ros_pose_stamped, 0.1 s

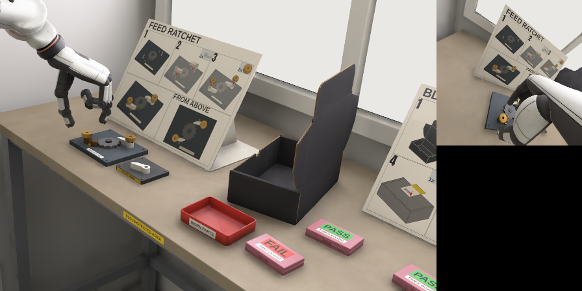R 701 15 78, 1 0 -100, 93 -36 1, 37, tips 22 26 177, 22 107 178, 9 62 106, -14 57 94, -30 56 85. Camera -79 -1116 625, 68 61 -41, 69 -72 7
pose: {position: {x: 0.7014, y: 0.0153, z: 0.0778}, orientation: {x: 0.824, y: 0.567, z: 0.003, w: 0.004}}
gripper: {position: 0.0369}
thumb: {thumb_x: 0.0216, thumb_y: 0.0261, thumb_z: 0.1765}
index: {index_x: 0.0215, index_y: 0.1068, index_z: 0.1783}
middle: {middle_x: 0.0087, middle_y: 0.0618, middle_z: 0.1057}
ring: {ring_x: -0.0141, ring_y: 0.0573, ring_z: 0.0939}
little: {little_x: -0.0298, little_y: 0.0557, little_z: 0.0847}

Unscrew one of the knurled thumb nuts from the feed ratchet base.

pose: {position: {x: 0.7008, y: 0.0146, z: 0.0747}, orientation: {x: 0.825, y: 0.565, z: 0.003, w: 0.003}}
gripper: {position: 0.0359}
thumb: {thumb_x: 0.0216, thumb_y: 0.0281, thumb_z: 0.1765}
index: {index_x: 0.0214, index_y: 0.1048, index_z: 0.1783}
middle: {middle_x: 0.0086, middle_y: 0.0618, middle_z: 0.1059}
ring: {ring_x: -0.0142, ring_y: 0.0574, ring_z: 0.0941}
little: {little_x: -0.0294, little_y: 0.0557, little_z: 0.0847}
